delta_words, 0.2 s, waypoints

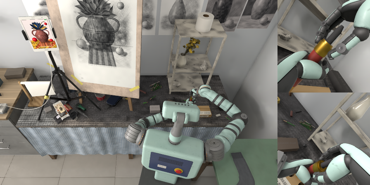R 433 1182 999, -4 100 -1, -19 0 98, 28, tips 13 19 105, 20 60 106, 5 60 106. L 482 1240 996, 100 9 0, 0 -4 -100, 0, tips 29 -55 86, 17 -34 55, 4 -33 54. Base. Camera 1382, 0 75 66, 100 0 0

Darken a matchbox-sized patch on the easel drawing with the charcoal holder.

R down 1 tipaway 1 ccw 26 tipleft 1 open 1t500500500i501499500m500500500 L right 0 tipaway 0t500499499i502492493m501492495 B500500500
